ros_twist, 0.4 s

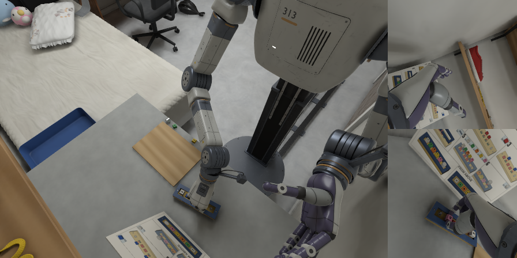R 509 19 821, 1 0 -100, 96 26 1, 7, tips 15 31 124, 17 61 126, 7 45 62, -10 43 56, -22 42 51. L 525 191 1257, 79 -59 14, -61 -75 26, 96, tips 15 12 123, 21 -106 124, 4 -106 125, -13 -107 122, -28 -104 102. Base. Camera 652 135 1642, -37 -38 -85, -68 73 -3

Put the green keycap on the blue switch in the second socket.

right_twist: {linear: {x: 0.000, y: 0.000, z: 0.002}, angular: {x: 0.00, y: 0.00, z: 0.00}}
right_gripper: {position: 0.013}
right_thumb: {thumb_x: 0.000, thumb_y: -0.001, thumb_z: 0.000}
right_index: {index_x: -0.002, index_y: 0.010, index_z: -0.003}
right_middle: {middle_x: -0.001, middle_y: -0.001, middle_z: 0.019}
right_ring: {ring_x: 0.000, ring_y: -0.005, ring_z: 0.018}
right_little: {little_x: 0.000, little_y: -0.006, little_z: 0.016}
left_twist: {linear: {x: 0.000, y: 0.000, z: 0.000}, angular: {x: 0.00, y: 0.00, z: 0.00}}
left_gripper: {position: 0.096}
left_thumb: {thumb_x: 0.000, thumb_y: 0.000, thumb_z: 0.000}
left_index: {index_x: 0.000, index_y: 0.000, index_z: 0.000}
left_middle: {middle_x: 0.000, middle_y: 0.000, middle_z: 0.000}
left_ring: {ring_x: 0.000, ring_y: 0.000, ring_z: 0.000}
left_little: {little_x: 0.000, little_y: 0.000, little_z: 0.000}
cmd_vel: {linear: {x: 0.000, y: 0.000}, angular: {z: 0.000}}
